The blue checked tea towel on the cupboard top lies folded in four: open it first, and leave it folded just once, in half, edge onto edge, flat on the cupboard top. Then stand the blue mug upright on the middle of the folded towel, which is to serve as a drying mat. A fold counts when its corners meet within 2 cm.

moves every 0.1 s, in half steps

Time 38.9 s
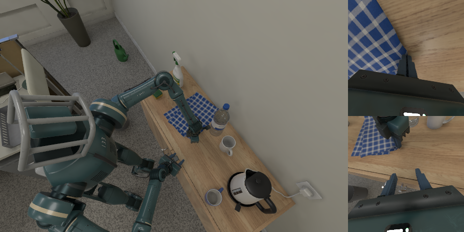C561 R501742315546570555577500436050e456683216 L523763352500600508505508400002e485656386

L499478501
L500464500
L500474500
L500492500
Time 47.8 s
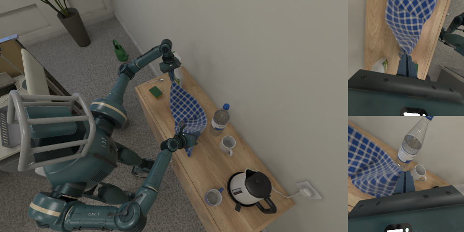C561 R530707337570552549571443459002e461661244 L492704429512597478412500452002e423691434

R559480449484492470500 L496492533e494484503
R561482450484492470500 L500494528e501490501
R564486456487494473500 L504496527e504488501
R566494462487496476500 L506496525
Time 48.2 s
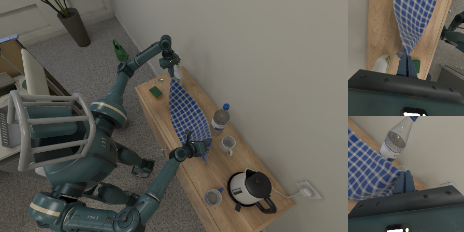C561 R544703326577541548559425470002e460662240 L492703436512597478412500452002e422687434

R568498466489496477500 L508498523
R568500472490496479500 L511500520
R569502473490496479500 L516502518
R569502476490496479500 L517502517
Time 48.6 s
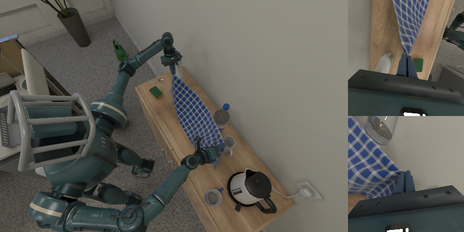C561 R559703319582532548546414479002e462668242 L495703440512597478412500452002e425686434

R571502475490498479500 L517504517
R564502476490498482500 L516504516503500500500e520500497
R538500484494500489500 L510502510
hold
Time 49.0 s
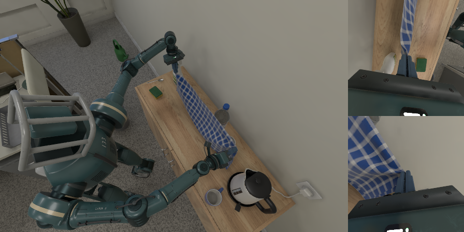C561 R572703314585525547535407486002e462674250 L498703443512597479412500452002e429685434

R501498499
hold
hold
hold
